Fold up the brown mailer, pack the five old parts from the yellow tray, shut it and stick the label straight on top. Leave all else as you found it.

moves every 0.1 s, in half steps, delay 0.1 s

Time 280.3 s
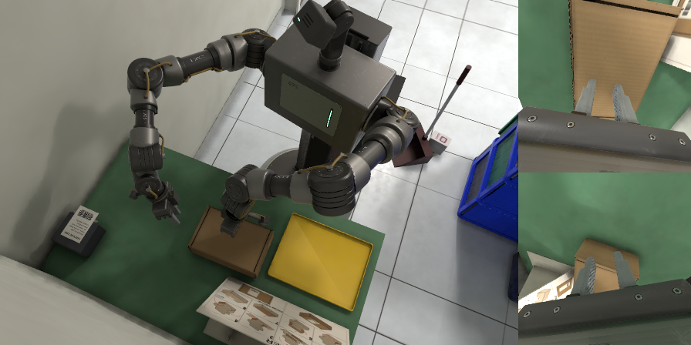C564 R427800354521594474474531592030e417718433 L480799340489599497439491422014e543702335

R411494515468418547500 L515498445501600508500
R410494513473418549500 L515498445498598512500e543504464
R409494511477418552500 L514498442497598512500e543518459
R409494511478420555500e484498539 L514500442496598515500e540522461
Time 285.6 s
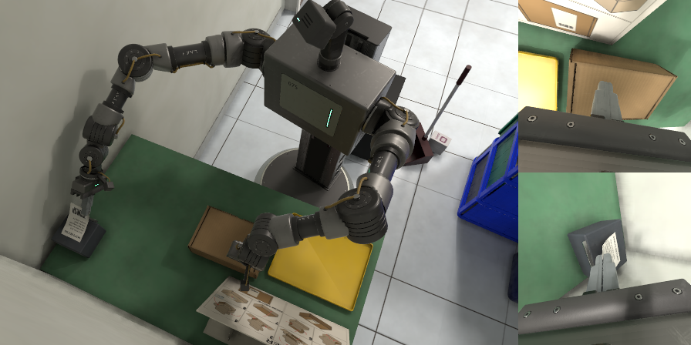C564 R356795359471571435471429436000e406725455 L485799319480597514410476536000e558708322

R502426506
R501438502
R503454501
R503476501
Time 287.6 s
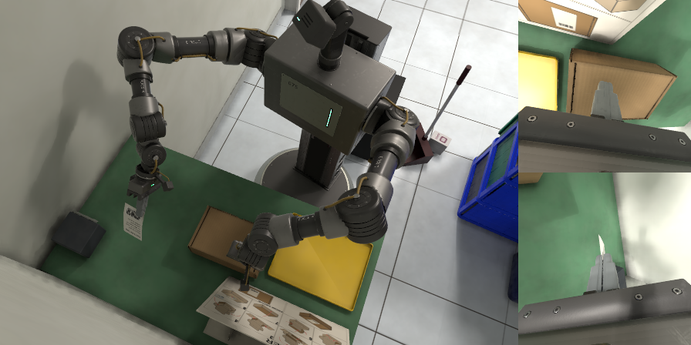C564 R413781349472573438471432433000e413708447 L485799319480597514410476536000e558708322

R619500477503498497500
R617500478504500498500e550470424
R619500477504500498500e561468419
R620500474
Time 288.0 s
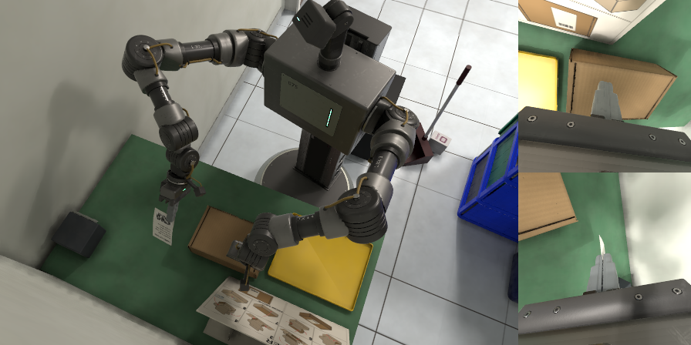C564 R437782345474575439470434431000e423702433 L485799319480597514410476536000e558708322

R620500476502498499500
R619500477504498498500 L500498500
R617500478
R612500477
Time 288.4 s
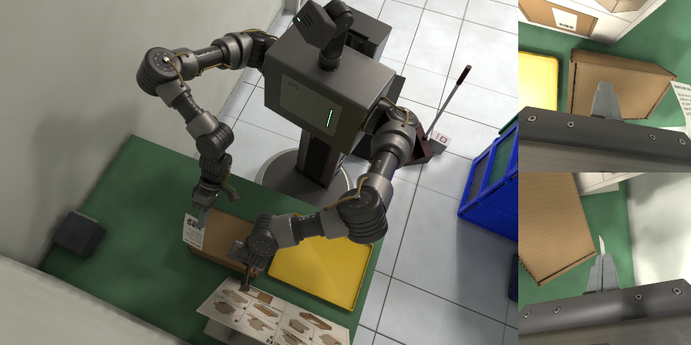C564 R461782341475576440470435430000e438699417 L485799319480597514410476536000e558708322

R594500481502500499500e578482444
R566498487e559486461
R534498494
hold
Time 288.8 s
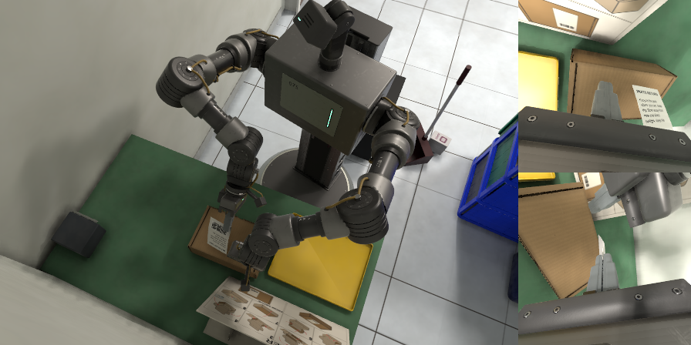C564 R476781338475577441470436429000e450696409 L486799319480597514410476536000e558707322

hold
hold
hold
R503512501
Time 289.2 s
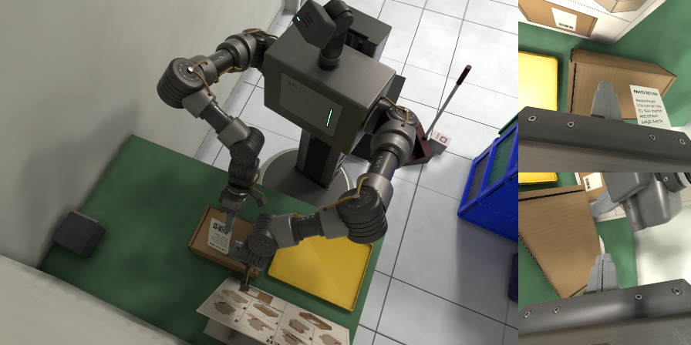C564 R475782338475577441470436429000e450696409 L485799319480597514410476536000e558708322

R503524501
R503534501
R503538501
R507538512
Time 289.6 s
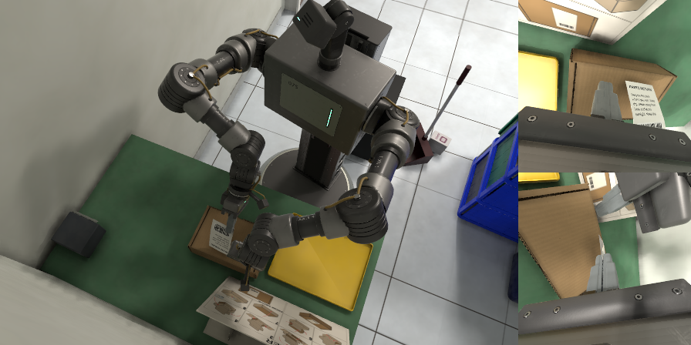C564 R476788338475577441470436429000e450701406 L485799319480597514410476536000e558708322

R512532523 L499500503
R515532529 L486502513498500501500
R513536529 L469504524
R509542525 L449508538496500500500
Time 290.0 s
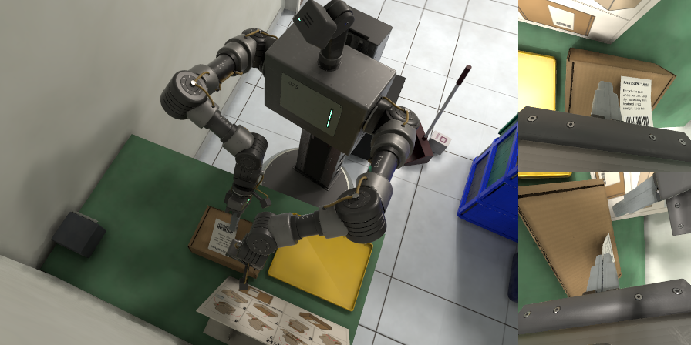C564 R479795343475577441470436429000e451704404 L483799321480597513410476536000e556708323

R507546521 L434510548493502499500
R506544515 L428510555493502499500
R505538511 L433514551494500501500
R502524506 L454530535
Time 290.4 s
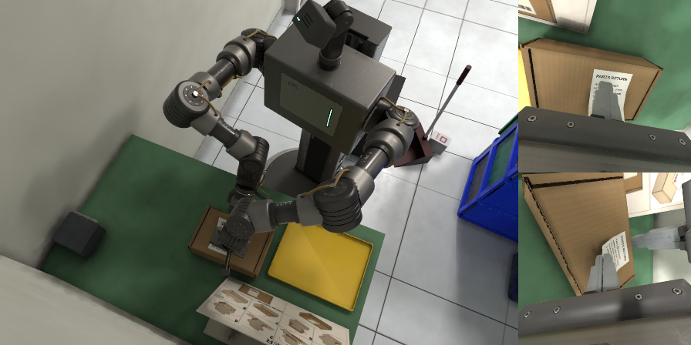C564 R480803346475577441470436430000e452710401 L469802331481598509410479538000e542711332

L476544519498500501500
R502500499 L492542506
L498532501498500501500
L500516500
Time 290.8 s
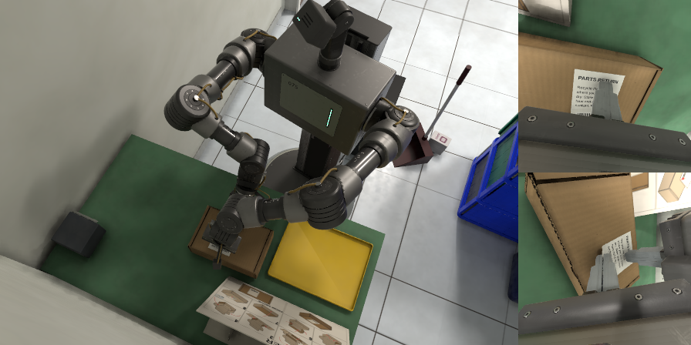C564 R480805346475577441470436429000e452711401 L465809333480598508410479538000e538716333

hold
hold
R500498500500500500536
hold
R500496500
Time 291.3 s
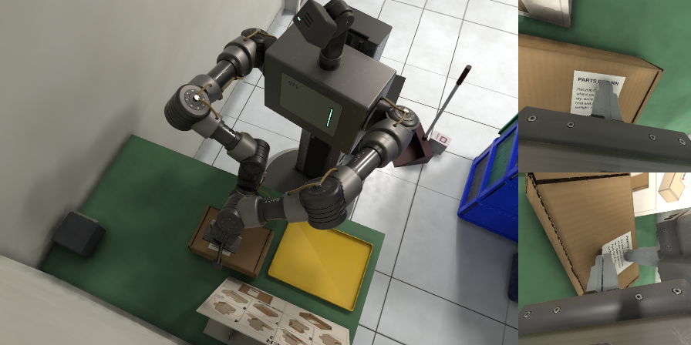C564 R480805346475577441470436429000e452712401 L466809333480598508410479538000e538716333

hold
hold
hold
hold
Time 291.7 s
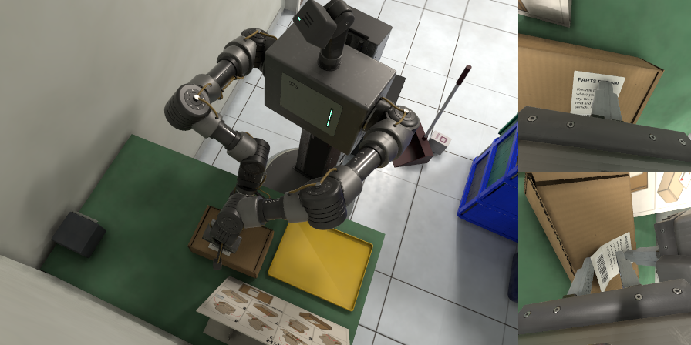C564 R480804347475576441470436430036e452711401 L465809333480598508410479538000e538717333

hold
R501500502502500499500
R504498514504500498500
R509496526507500497500
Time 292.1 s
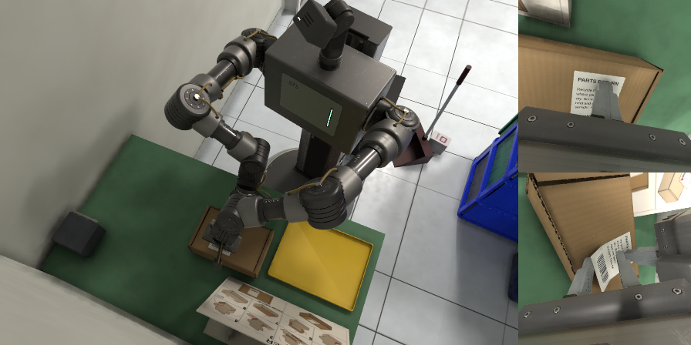C564 R480804348475577441470436429036e452711401 L465809333480598508410479538000e538717333

R514494537511500495500
R515492546513500494500
R503484553513500494500e494466520
R490476557515500494500
